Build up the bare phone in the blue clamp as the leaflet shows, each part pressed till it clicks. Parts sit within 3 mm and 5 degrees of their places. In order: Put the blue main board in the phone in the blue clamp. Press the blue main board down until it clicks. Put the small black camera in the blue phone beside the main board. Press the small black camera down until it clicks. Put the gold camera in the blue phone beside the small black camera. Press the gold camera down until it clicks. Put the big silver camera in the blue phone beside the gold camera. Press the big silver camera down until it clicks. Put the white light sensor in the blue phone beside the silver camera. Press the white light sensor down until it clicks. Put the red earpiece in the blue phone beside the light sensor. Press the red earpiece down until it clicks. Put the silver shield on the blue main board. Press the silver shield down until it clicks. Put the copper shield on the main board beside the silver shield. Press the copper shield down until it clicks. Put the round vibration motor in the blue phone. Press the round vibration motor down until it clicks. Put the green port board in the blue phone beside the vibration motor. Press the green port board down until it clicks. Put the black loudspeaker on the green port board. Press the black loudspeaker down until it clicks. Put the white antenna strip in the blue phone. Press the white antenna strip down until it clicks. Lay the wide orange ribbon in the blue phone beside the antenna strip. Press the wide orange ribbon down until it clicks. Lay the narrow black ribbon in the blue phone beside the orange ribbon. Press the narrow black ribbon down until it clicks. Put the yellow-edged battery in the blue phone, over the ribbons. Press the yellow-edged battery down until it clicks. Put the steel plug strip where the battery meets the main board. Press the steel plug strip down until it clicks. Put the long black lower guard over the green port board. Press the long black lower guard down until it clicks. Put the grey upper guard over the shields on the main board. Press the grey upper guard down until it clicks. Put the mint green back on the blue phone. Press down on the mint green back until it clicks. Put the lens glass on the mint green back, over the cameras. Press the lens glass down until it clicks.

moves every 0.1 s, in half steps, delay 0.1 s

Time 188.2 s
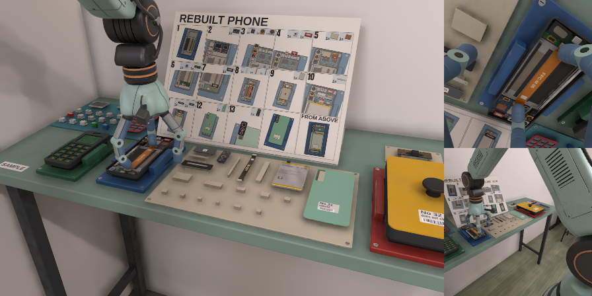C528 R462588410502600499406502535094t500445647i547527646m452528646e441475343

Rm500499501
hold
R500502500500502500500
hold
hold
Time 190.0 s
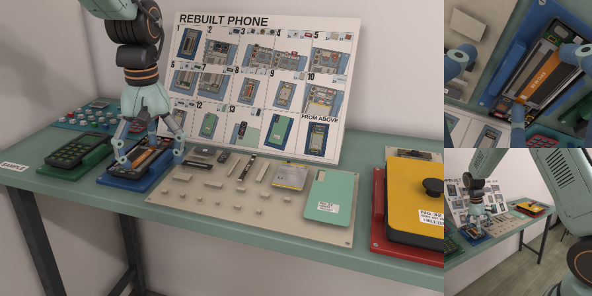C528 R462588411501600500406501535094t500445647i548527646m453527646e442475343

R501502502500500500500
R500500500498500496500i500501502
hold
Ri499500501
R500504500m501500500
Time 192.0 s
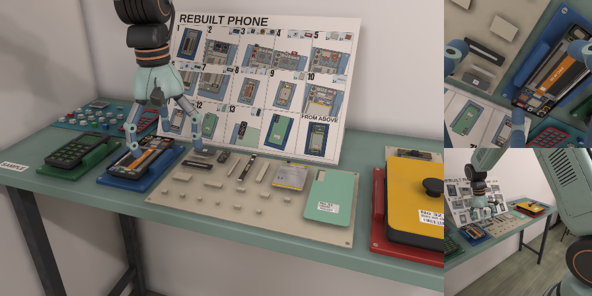C528 R472580409507600497407507535112t500436647i555532646m445532647e442473340

R600500489494498485500
R603500490494500485500
R598500490496500484500
R592502491496500484500
R580502493495500487500
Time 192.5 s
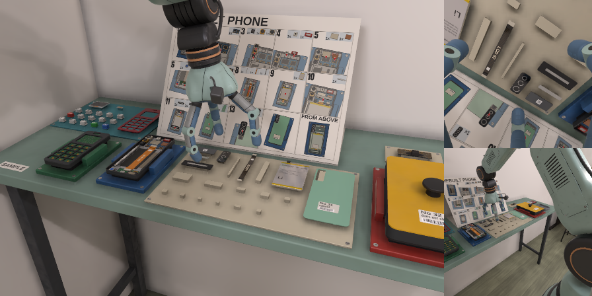C528 R500580406520598492408522533112t500436647i555532646m445532647e450478343

R567500495496500488500
R553500493497500490500
R538500496498500492500
R521500498
R509500500499500498500
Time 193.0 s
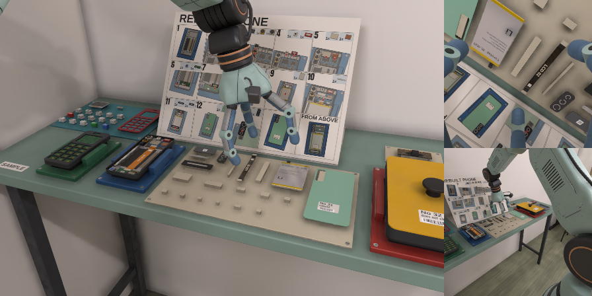C528 R515580405528595490410530533112t500436647i555532646m445532647e456482345

hold
hold
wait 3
R497500499
hold
hold
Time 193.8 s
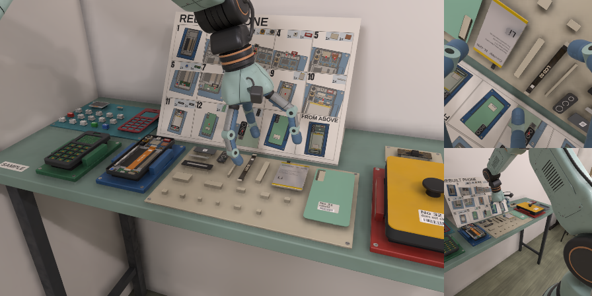C528 R516580405529595489411531533112t500436647i555532646m445532647e456482345

R501502502
R501512502
R502522499
R502532499
R501536502
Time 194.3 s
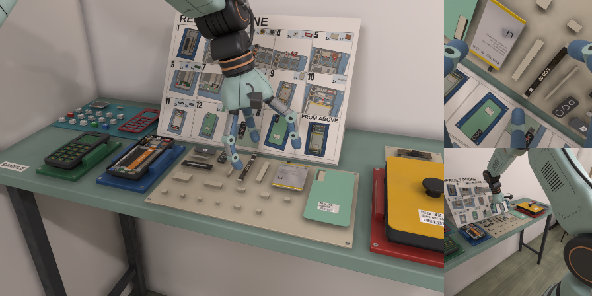C528 R516583405529595489411531533112t500436647i555532646m445532647e457483346

R500530500
R500520500
R500510500
hold
hold
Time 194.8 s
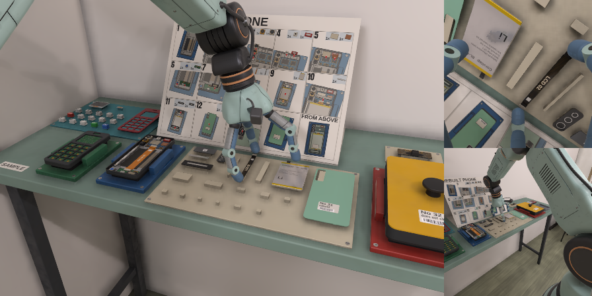C528 R516589405529595489411531533112t500436647i555532646m445532647e458486348

hold
Rt500505500i496497500m504498500
hold
Rt500502500i499499500m500499500
Rt500501500i498499500m501499500
Rt500501500m502499500
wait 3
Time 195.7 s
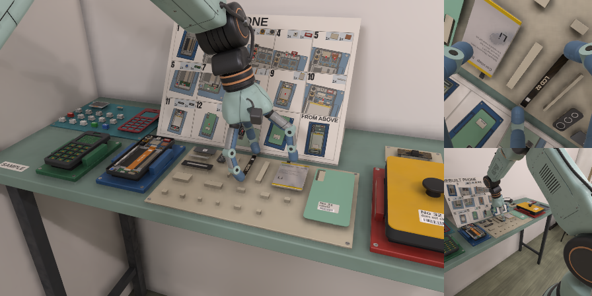C528 R516589405529595489411531533105t500441647i553530646m447530647e458486348

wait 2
R497484499
R491468500
R465462502
R437464505
R413478506
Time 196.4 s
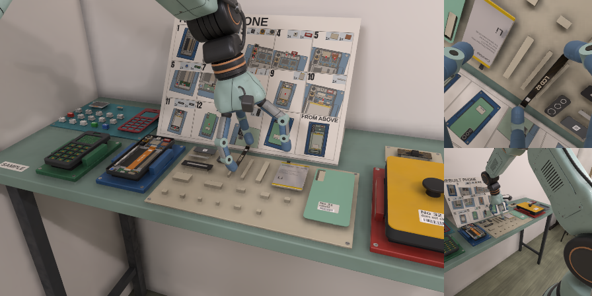C528 R511583405529595489411531533105t500441647i553530646m447530647e455482346

R398492508
R395500509
R393500510
R398500508
R406502506
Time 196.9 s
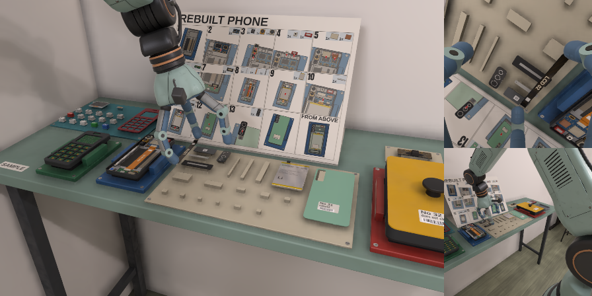C528 R483581408529595489411531532105t500441647i553530646m447530647e443476344

R422508506
R440514506
R466522504
R487524500500502500500
R497516499
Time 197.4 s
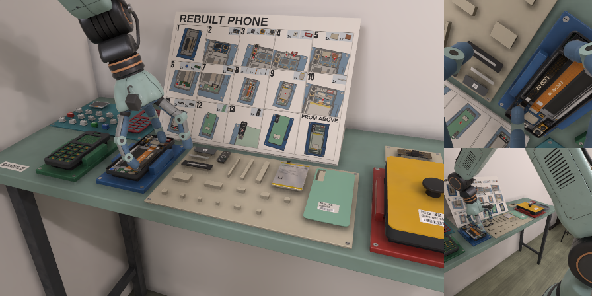C528 R467584409529595489411531533105t500441647i553530646m447530647e437475345

hold
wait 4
Rt500498500i500501500m500501500
Rt500496500i502502500m498502500
Rt500495500i503502500
Rt500497500i503503500
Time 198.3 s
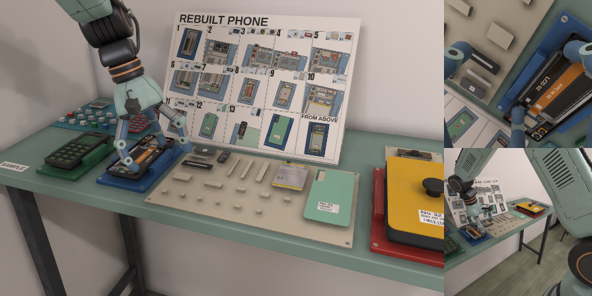C528 R466585409529595489411531533106t500439647i553530646m446531647e437475346

Ri504503500
hold
Ri505503500
Ri505504500
Ri506504500
Ri506505500
Ri507505500
R499502498503500505500i507505499
R501502497506500515500i508506499
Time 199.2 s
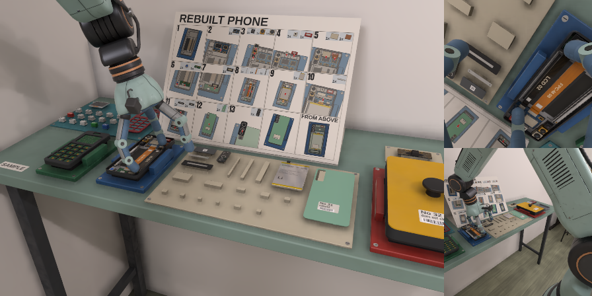C528 R466585409529595489411531533109t500436647i553530648m445532647e437475346

R502500499508498520500i508506498
R502500499510498524500i508506498
R503498501510500524500i499500500
R503498501510500524500i496497501
R503498501507500519500i495496501
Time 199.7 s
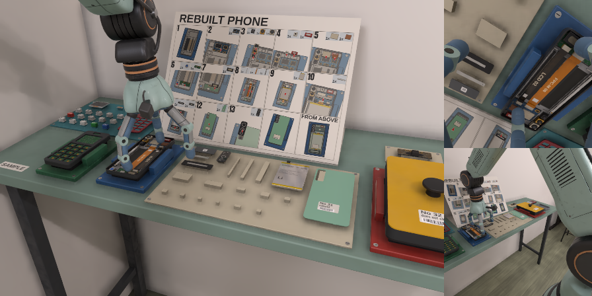C528 R466586409508600497406509534115t500436647i560535646m445532647e441474342

hold
hold
hold
hold
Rt500509500i492495500m504497500
hold
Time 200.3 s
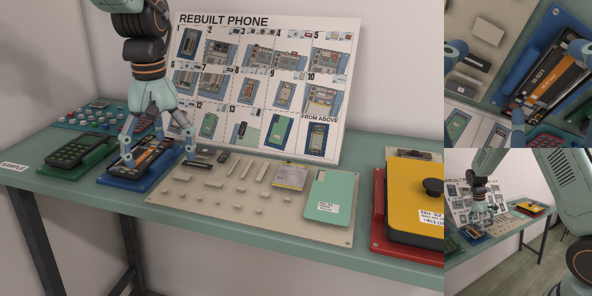C528 R466585409502600499406502534111t500436647i555532647m445532647e442473341

Rt500502500i496498500m504497500
Rt500499500i497499500m505498500
Rt500499500m504498500
Rt500502500
Rt500500499i499499500
Rt500501500i497498500m503498500
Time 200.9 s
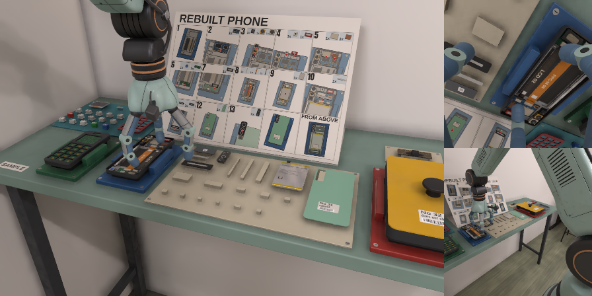C528 R466585409502600499406503534096t500443647i548528647m452528646e442473341

R500504500t500502500i500499500m501500500
R498510501i498498500m502499500
R498514501i501501500m499501500
R499512498
R499506498
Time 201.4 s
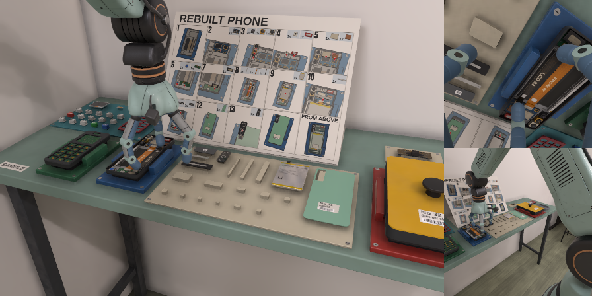C528 R466588409502600499406503534093t500445647i546527647m454527646e443474342

R500504500
Ri501500500m499500500
hold
R500504500500502500500i501500500
hold
hold
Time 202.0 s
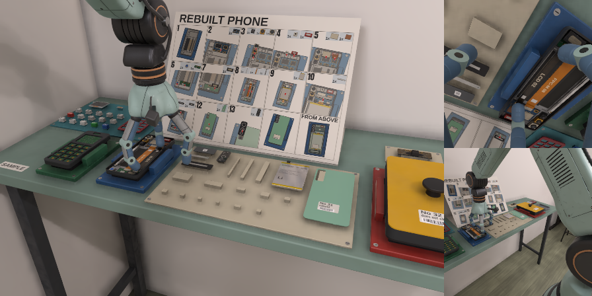C528 R466588409502600499406502535093t500445647i547527647m453527646e443474342

R500506500i501501500m498501501
R500510500
R500514500
R500520500m497501501
R500522500
R500528500
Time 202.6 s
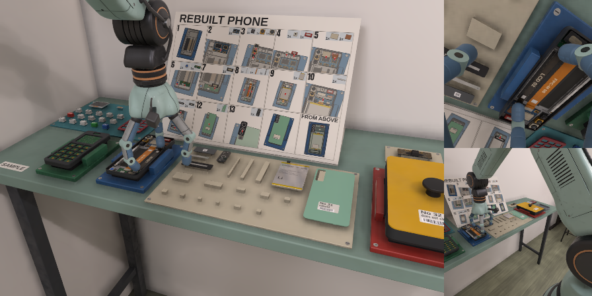C528 R466588409501600500406501535093t500445647i548527646m453527647e443474342

R500532500i501502501
R501502502499500498500i501502502
Ri500502502m496502501
R501504502498500496500m498501500
R499504498i499500501m500500499
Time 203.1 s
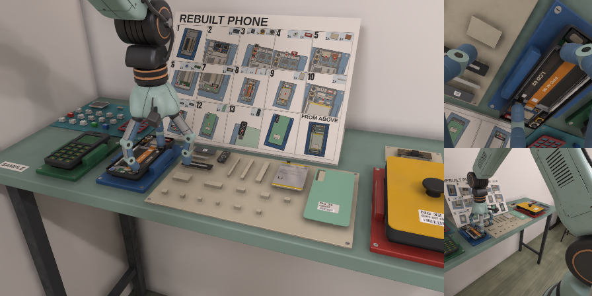C528 R466588409500600500406500535096t500445647i549528646m451528647e443474342

Rm501500500
Rm502500500
R499500498i500499500
R499482498499500498500m502500500
R500462500i500499500
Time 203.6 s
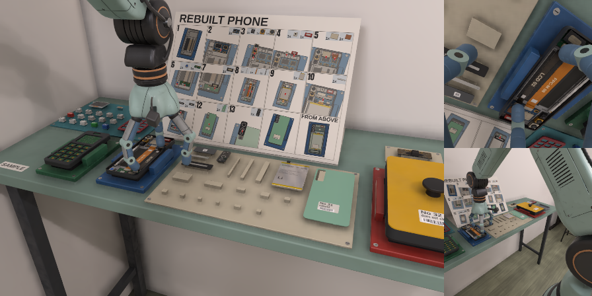C528 R466588409501600499406501535095t500445647i548528647m452528647e443474342

R500468500
hold
hold
hold
R512492496499500498500
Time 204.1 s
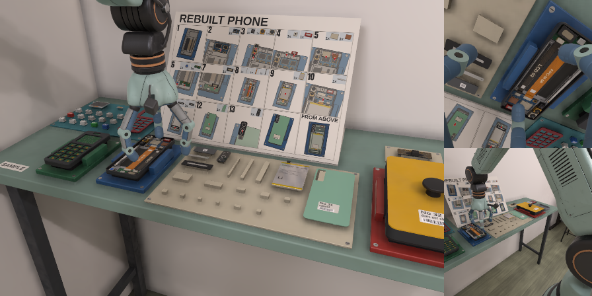C528 R466583409501600499406502535094t500445647i548527647m452528647e442473340

R527486495500500496500
R552490491499500494500
R574496487496500493500
R593498484495500491500
R601500482497500490500
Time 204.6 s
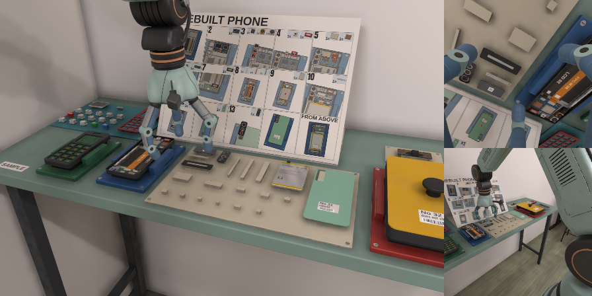C528 R479580406506600497407507535094t500445647i548527647m452528647e445473340

R604500483497500490500
R604500483496500488500
R604500480496500488500
R603500481496500488500
R599500483496500488500
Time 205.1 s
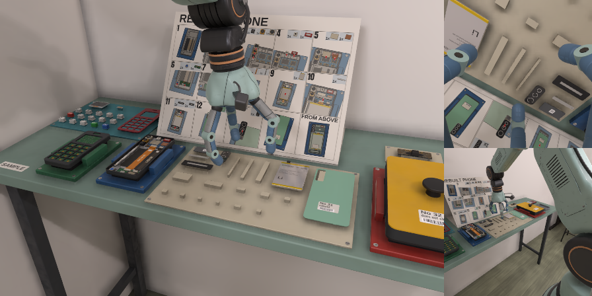C528 R508580401515599494408516534094t500445647i548527647m452528647e455478341

R593500484496500488500
R580502486497500490500
R564502489498500492500
R550500492
R535500493498500496500
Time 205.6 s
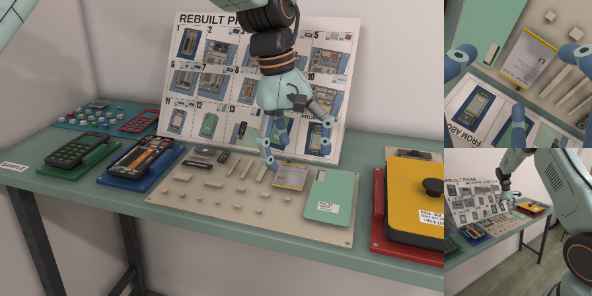C528 R531581397523597491409524534094t500445647i548527647m452528647e464484342

R519500497498500496500
R506500499
hold
hold
R500512500
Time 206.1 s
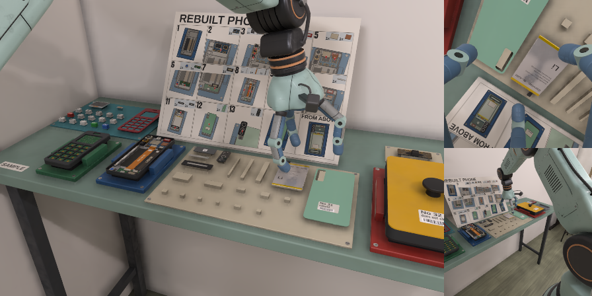C528 R534580397524597491409526534094t500445647i548527647m452528647e466486343

R501524502
R503534501
R502536499
R500532500
R500522500
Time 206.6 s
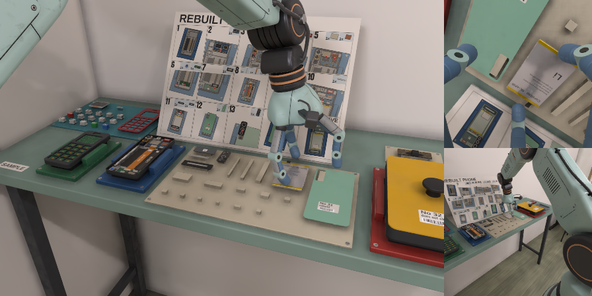C528 R535588397524597490409526534094t500445647i548527647m452528647e468488344

R500510500
hold
hold
Ri492496500m508495500
hold
Ri492496500m507495500
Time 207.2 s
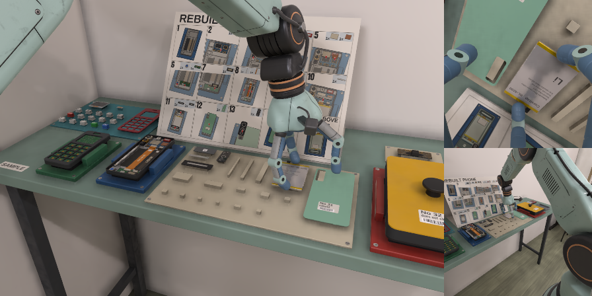C528 R535590397524597491409526534089t500445647i544526647m456526647e468490345

Ri492496499m508496499
hold
hold
hold
Ri492499500
hold
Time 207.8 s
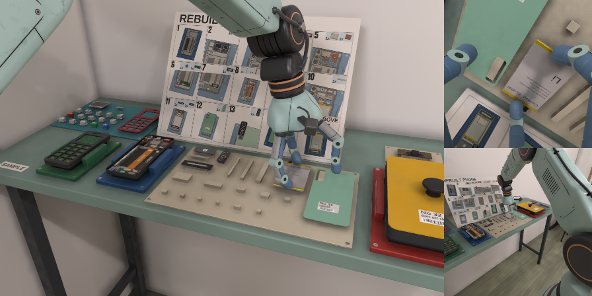C528 R535590397524597491409526534086t500445647i543523647m456523647e468490345

hold
R498482501
R489466501
R463460506
R436464511
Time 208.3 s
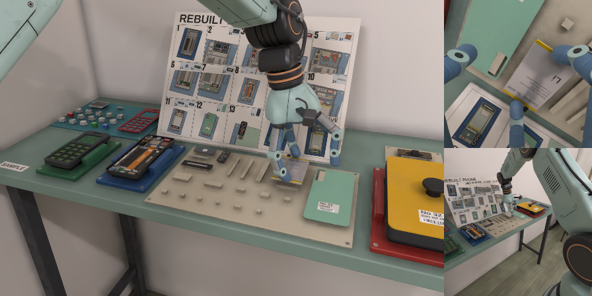C528 R533585397524597491410526534086t500445647i543523647m457523647e467488344

R413476518
R398492521
R394498521
R394500521
R392500522
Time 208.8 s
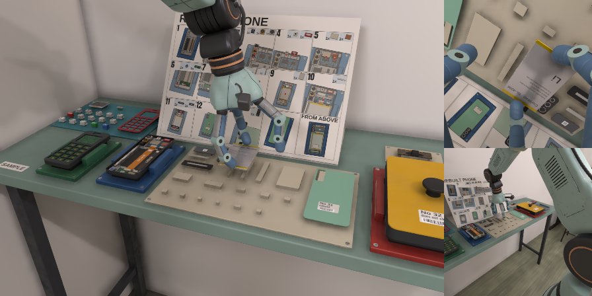C528 R507581402525596491410527534086t500445647i543523647m457523647e454479342

R394500521501498502500
R394500521
R393500519
R397500519
R405502520
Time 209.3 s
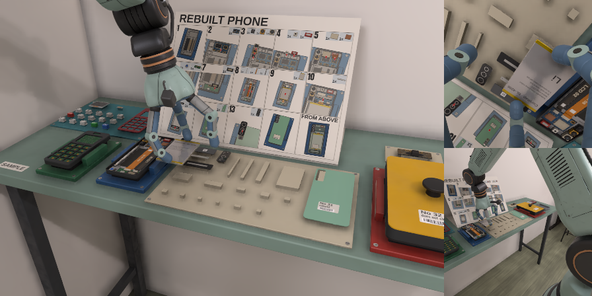C528 R477581407525596492409527533086t500445647i543523647m457523647e442474342

R421506516
R438508512
R461516507
R483520502
R496514500
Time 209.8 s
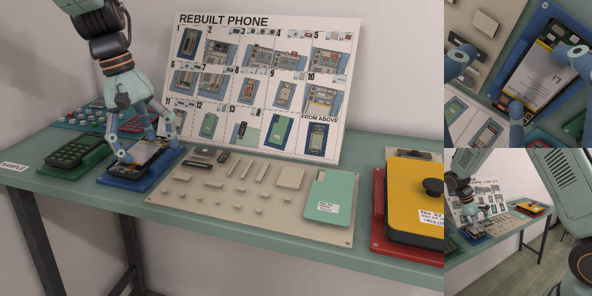C528 R460584411525596491409526533086t500445647i543523647m457523647e435474345

hold
hold
hold
R501504502
R503506501
hold
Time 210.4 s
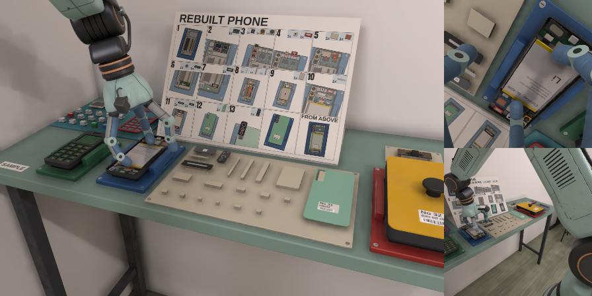C528 R460585411525597491409526533086t500445647i543523647m457523647e435475345

hold
hold
Ri506503500m494503500
Ri508505500m492505500
hold
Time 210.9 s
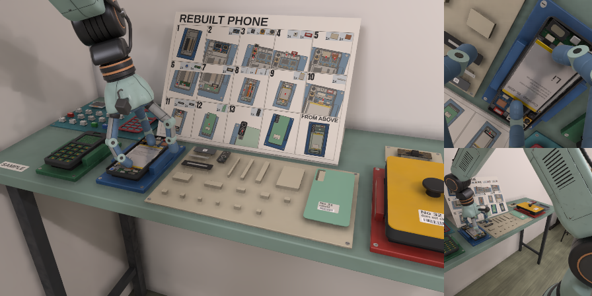C528 R460586411525597491409526533087t500445647i543523647m456523647e435475346

Ri503502500m498502500
Ri498500500m502500500
Rm503499500
Ri497499500
hold
Ri499500499m501500500
Rm501501500
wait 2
R500498500499500503500t500506500i495498500m504498500
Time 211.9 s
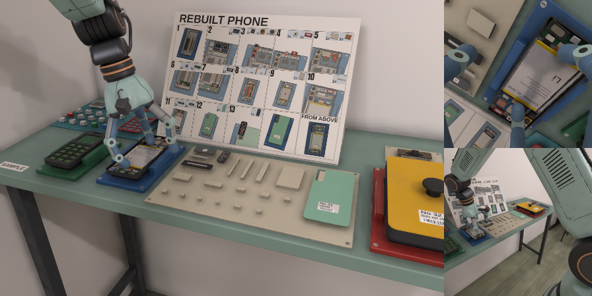C528 R460586411525597491409526533093t500445647i547527646m453527647e436475346

R500496500t500510500
R500494500501500502500t500504500i495498500m504498500
R500494500502500504500t500505500i496497500m504498500
R500494500i497498500m504498500
R500492500502500504500t500502500m502499500
